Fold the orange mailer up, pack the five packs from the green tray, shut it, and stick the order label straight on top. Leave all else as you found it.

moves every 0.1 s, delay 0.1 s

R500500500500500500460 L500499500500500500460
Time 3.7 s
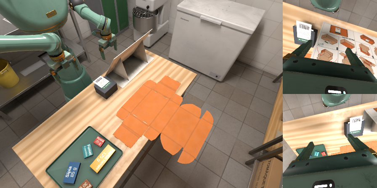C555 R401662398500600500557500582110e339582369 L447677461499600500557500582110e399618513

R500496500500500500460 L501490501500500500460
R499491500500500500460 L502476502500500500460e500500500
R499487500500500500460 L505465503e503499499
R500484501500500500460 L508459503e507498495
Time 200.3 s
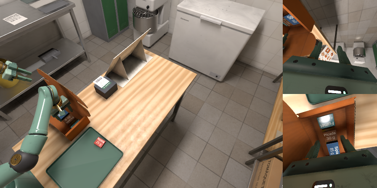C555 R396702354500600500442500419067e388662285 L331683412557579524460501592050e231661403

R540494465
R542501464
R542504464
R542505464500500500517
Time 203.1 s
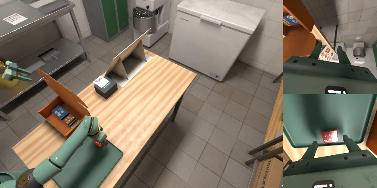C555 R442722326500600500413500550084e397670269 L331683412557579524460501592050e230661403

hold
hold
R499506502500500500486
R499513504
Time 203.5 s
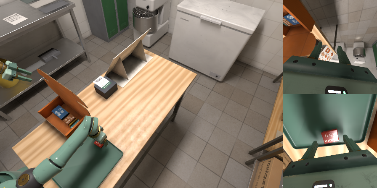C555 R442723326500600500414500550082e397671270 L331683412557579524460500592050e230661403

R500514503
R500511500
R500508499
R500505499
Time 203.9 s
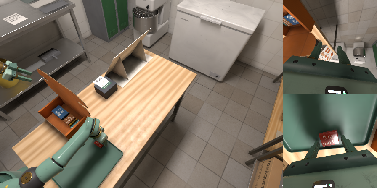C555 R442728327500600500414500550070e396673271 L331683412557579524460500592050e230661403

R499502500
hold
hold
R500499499500500500460
R500499500500500500460
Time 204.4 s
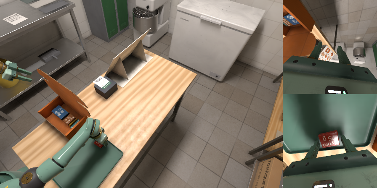C555 R442729327500600500414500550070e396674271 L331683412557579524460501592050e230661403

R500499500500500500460
R499500499500500500490
R499500499500500500490
R500499499500500500490
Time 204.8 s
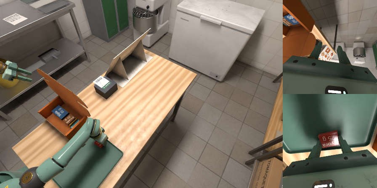C555 R442729327500600500414500550054e396674271 L331683412557579524460501592050e230661403

hold
hold
R499499500
hold
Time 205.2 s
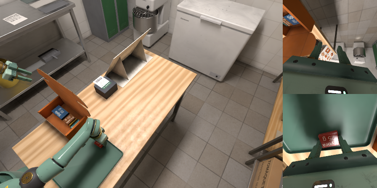C555 R442729327500600500413500550054e396674271 L331683412557579524460501592050e230661403

hold
hold
R500481500
R499463499
R496456499500498499500
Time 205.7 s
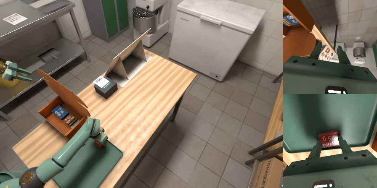C555 R442724327500600500414500550054e396670271 L331683412557579524460501592050e231661403

R494460498500495500500
R495474498500489500500
R497488498500484500500
R497495499500481500500e501496497
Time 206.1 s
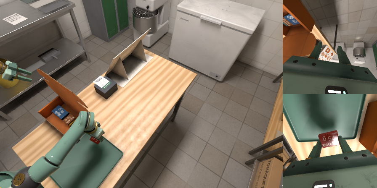C555 R440710327500600500408500540054e396665269 L331683412557579524460501592050e230661403

R496495499500481500500
R496495499500481500500
R496495499500481500500
R496495498500481500500
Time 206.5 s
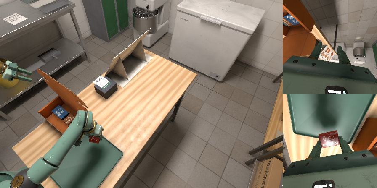C555 R438708327500600500400500508054e397664268 L331683412557579524460501592050e231661403

R496495498500481500500
R495495498500481500500
R495496498500481500500
R495496499500481500500
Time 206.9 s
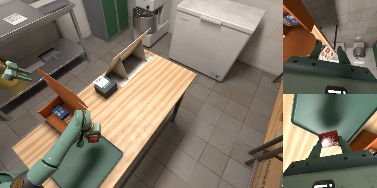C555 R437707326500600500402500482054e398665266 L331683412557579524460501592050e231661403

R495496498500482500500
R495496499500481500500
R495497499500481501500
R494497499500481500500
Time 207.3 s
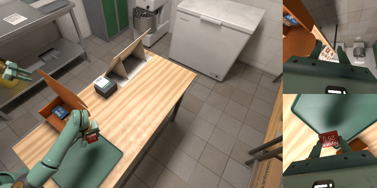C555 R435705326500600500411500455054e398665265 L331683412557579524460501592050e231661403

R495497499500481500500
R495496500500481500500
R494497501500482500500
R492496501500482500500
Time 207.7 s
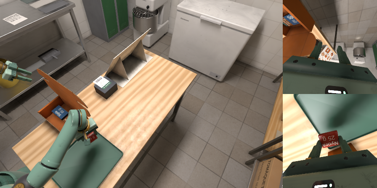C555 R433704326500600500428500431054e398666264 L331683412557579524460501592050e231661403

R488496504500484500500
R475497514500491500500
R462498526500497500500
R456500533
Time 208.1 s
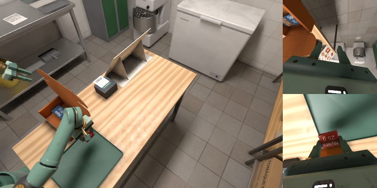C555 R425703330500600500442500419054e398666266 L331683412557579524460500592050e231661403

R455501534
R456501534
R457501533
R458501533
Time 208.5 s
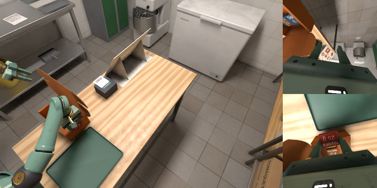C555 R405704345500600499442500419054e393665277 L331683412557579524460500592050e231661403

R461500531
R467500525
R475500519
R487500510
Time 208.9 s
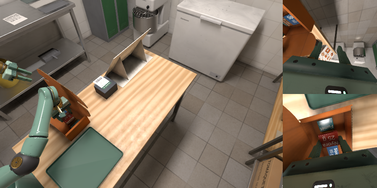C555 R390704358500600499442500419054e386664287 L331683412557579524460501592050e231661403

R495500503
hold
hold
R500511499
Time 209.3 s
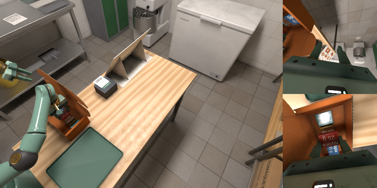C555 R388705359500600500442500419054e385664288 L331683412557579524460500592050e231661403

R500522500
R500526500
R499523499
R499519499e502509497
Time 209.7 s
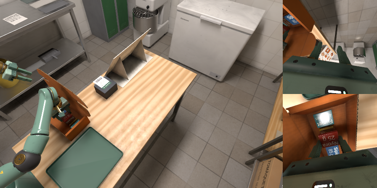C555 R388714360500600500442500419054e387670287 L331683412557579524460501592050e231661403

R500515499
R500510499
R499506499
R499502500
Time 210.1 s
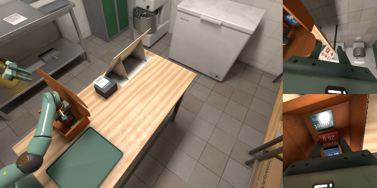C555 R388720359500600500442500419054e387672287 L331683412557579524460501592050e230661403

R500500500500500500510
R500499500500500500508
hold
hold
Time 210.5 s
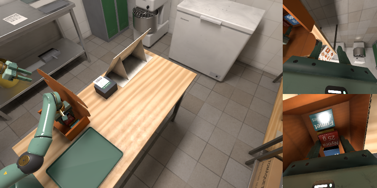C555 R388720360500600500442500419062e387673287 L331683412557579524460501592050e230661403

hold
hold
R500481499
R500462499500500500488
R501453497
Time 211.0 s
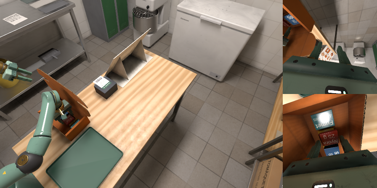C555 R388712359500600500442500419058e387668287 L331683412557579524460501592050e231661403

R504454495501502501500
R511467490503509502500
R517482485505515503500
R520491482506517504500
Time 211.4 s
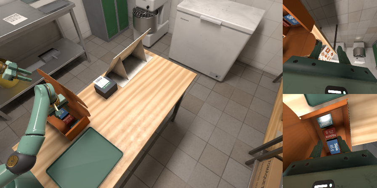C555 R393698355497600506430502429050e389660282 L331683412557579524460501592050e230661403

R521493481507517504500
R521493481507518504500
R522493481506518504500
R522493481506518503500
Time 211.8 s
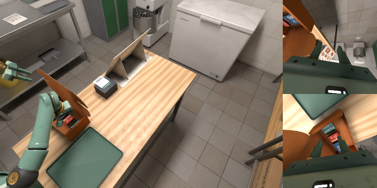C555 R402695348495599516415504448050e396660269 L331683412557579524460501592050e230661403

R522493480506518503500
R522493481506517504500
R523493482506517504500
R524493484506517504500
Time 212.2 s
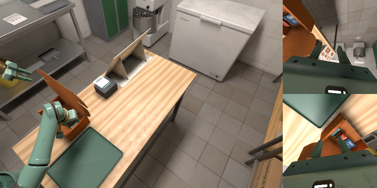C555 R412693340495596526404503473050e399661257 L331683412557579524460501592050e230661403

R526492485507517503500
R531490486510515502500
R537488486513513502500
R544486489515511501500
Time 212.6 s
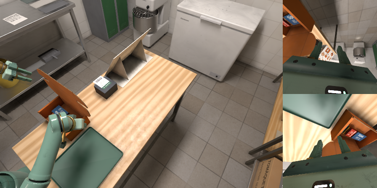C555 R428688333499590544400500498050e401663247 L331683412557579524460501592050e230661403

R548485492516510500500
R544485494515508499500
R538486495513507499500
R522491497508504499500
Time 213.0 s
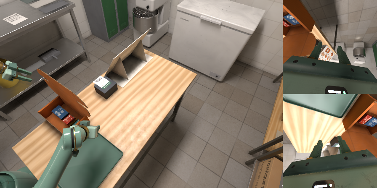C555 R445682331505580560400500508050e402666244 L331683412557579524460501592050e230661403

R507497499
hold
hold
hold
hold
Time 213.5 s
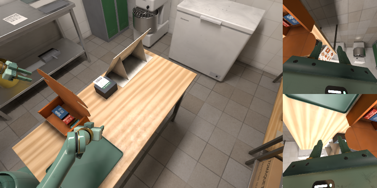C555 R447682330506579561400500509050e402666243 L331683412557579524460501592050e230661403

R491501514501500500500e500498505 L515500497501500499500
R483503529502500500500e499499511 L531501494501500498500
R480505538503500500500 L541503493501499497500
R477504540504500500500 L544502492502499497500
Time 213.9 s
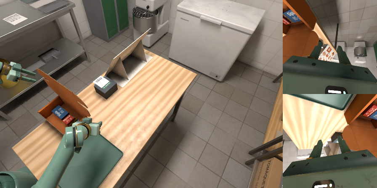C555 R441683341506577563400500509050e402666248 L342683410559577525460501592050e240660403

R476503536504500499500 L541502490502499497500
R477503529 L534501488502499497500
R477501518502500500500 L523500486
R479500508 L513499485
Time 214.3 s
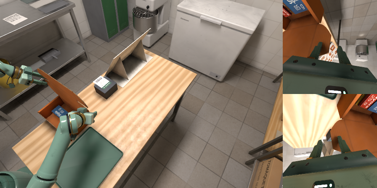C555 R431685354506575566400500509050e401668254 L357685405560575527459500591050e254660401

R485499502 L507498486
R490499500 L504499489
R491499495 L499500490
R490500490 L494500488
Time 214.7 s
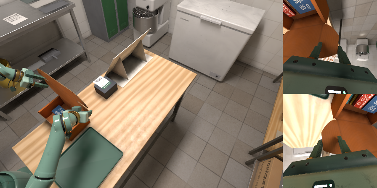C555 R426685354507574567400500510050e401668251 L359684400561574528458500591050e256659401

R488500487 L491500484
R486501486499500500500 L491500481499500500500
R482501487497503501500 L493501479498498502500
R480501489495505502500e499489491 L496501477497495504500
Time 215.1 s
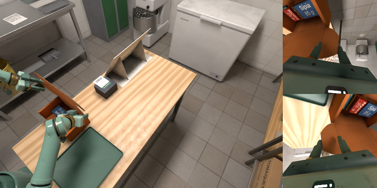C555 R421686348509575565401501512051e402668245 L355685393559575529457500590051e255657400

R482500494494506502500e499488500 L499500480497493505500
R486500497494507502500e498489505 L501500485496493505500e516483492
R489500499494507502500 L502500489496493505500
R489498499494508502500 L502499490496492505500
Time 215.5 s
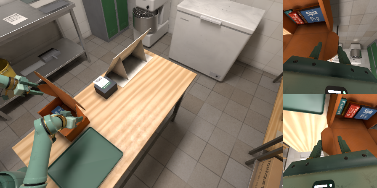C555 R415686346513581557403500523050e401663245 L355685387550581531447500585050e261650397

R489498502494511503500 L504498491495489505500
R491497505493514503500 L506497493494486505500
R492497506493515504500 L507496494494485505500
R492496506493515505500 L508496494494485505500
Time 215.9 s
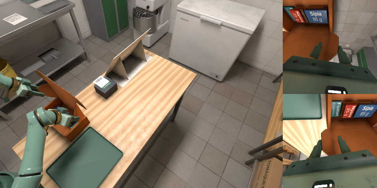C555 R411685347520587545409499542050e399657252 L358685384537587533431502573050e269644391

R492496506493515504500 L508497494494485505500
R492496506493515504500 L507497494494485505500
R492496506493515504500 L507496494494485504500
R492496505494515504500 L507496494494485504500
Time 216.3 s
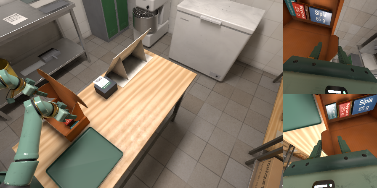C555 R408684350522592531421499561050e395650262 L361684382522592531416501555050e279639383

R494497503496509502500 L504498496496491503500
hold
hold
R499498500500500500494 L499499499500500499494
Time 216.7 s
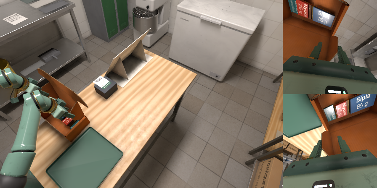C555 R407684351523594526426500567050e393648265 L362683381517594530412501548050e282639380

hold
R499499500501500500494 L500499500500500500494
L500499500
R500500499500500500494 L500499499500500500494
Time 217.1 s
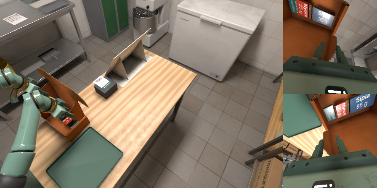C555 R407684351523594526426499567034e393648265 L362683381517594530412501548032e282639380

hold
R499499500500500500494 L499499499500500500494
hold
R499499500500500500494 L500499500500500500494
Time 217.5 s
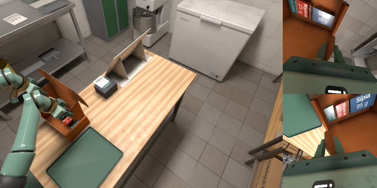C555 R407684351523594526426500568029e393648265 L362683381517594530412501548027e282638380

hold
R499499500500500500494 L500499499500500500494
hold
R499499500500500500494 L499500499500500499494
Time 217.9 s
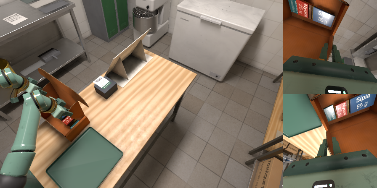C555 R407684351523594526426500568017e393648265 L362683381517594530412501548015e282638380

hold
R500499500501500500496 L499499500500500500497
L500499500
R499500499500500500497 L500499499500500500497
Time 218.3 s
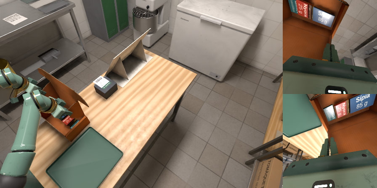C555 R407684351523594526426499568006e393648265 L362683381517594530412501548003e282638380

hold
hold
L500499499500500499504
hold
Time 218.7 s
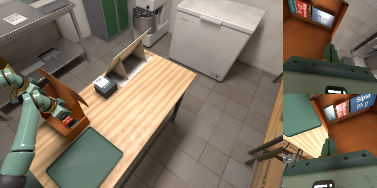C555 R407684351524594526426500567002e393648265 L362683381517594530412500548002e282638380

R500500499500500501504
hold
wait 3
R496505493506501497490 L496504493506499495490
R493510487512500493500 L492510485512499491500
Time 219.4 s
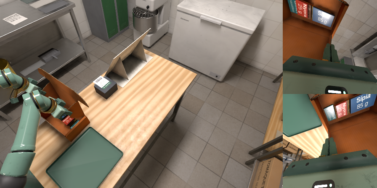C555 R407684350526592529426500567002e394648262 L362684380519592534412501547002e281638380

R490514482515499492500 L489515481513500489500
R490518483515500492500 L490518482513500489500
R490522485515500492500 L490523484513500489500
R491525485515500492500 L491526485512501489500
